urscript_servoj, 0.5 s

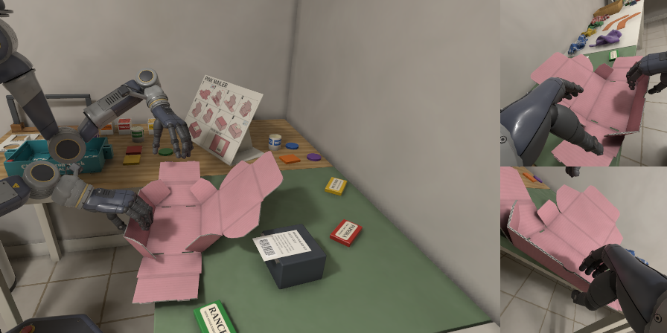R joints -37 -6 -16 99 -52 -59 64, 403 22 49, 36 3 -93, 93 6 37, 38, tips 15 20 124, 21 73 125, 4 73 125, -12 74 122, -27 76 109. L joints 17 25 9 93 50 -106 -48, 469 204 167, -4 -33 -94, -69 70 -21, 96, tips 15 12 123, 21 -105 124, 4 -106 125, -13 -106 122, -28 -102 103. Torso joints 620. Base. Camera 579 -648 554, 14 88 -45, 99 -14 4
servoj([-0.6492, -0.1048, -0.2875, 1.7237, -0.8991, -1.0221, 1.1117]) # right
rq_move(154) # right
set_thumb([0.015, 0.020, 0.124]) # right
set_index([0.021, 0.073, 0.125]) # right
set_middle([0.004, 0.073, 0.125]) # right
set_ring([-0.012, 0.074, 0.122]) # right
set_little([-0.027, 0.076, 0.109]) # right
servoj([0.3020, 0.4282, 0.1595, 1.6284, 0.8661, -1.8445, -0.8382]) # left
rq_move(0) # left
set_thumb([0.015, 0.012, 0.123]) # left
set_index([0.021, -0.105, 0.124]) # left
set_middle([0.004, -0.106, 0.125]) # left
set_ring([-0.013, -0.106, 0.122]) # left
set_little([-0.028, -0.102, 0.103]) # left
set_torso([0.620])
set_base([0.000, 0.000, 0.0000])

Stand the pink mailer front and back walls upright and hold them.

servoj([-0.6492, -0.1044, -0.2876, 1.7240, -0.8986, -1.0229, 1.1108]) # right
rq_move(197) # right
set_thumb([0.014, 0.027, 0.124]) # right
set_index([0.021, 0.063, 0.125]) # right
set_middle([0.004, 0.064, 0.125]) # right
set_ring([-0.012, 0.064, 0.122]) # right
set_little([-0.027, 0.068, 0.109]) # right
servoj([0.3521, 0.4758, 0.1247, 1.4698, 0.9609, -1.8568, -1.3090]) # left
rq_move(85) # left
set_thumb([0.015, -0.009, 0.124]) # left
set_index([0.021, -0.085, 0.126]) # left
set_middle([0.004, -0.085, 0.125]) # left
set_ring([-0.012, -0.088, 0.121]) # left
set_little([-0.027, -0.084, 0.109]) # left
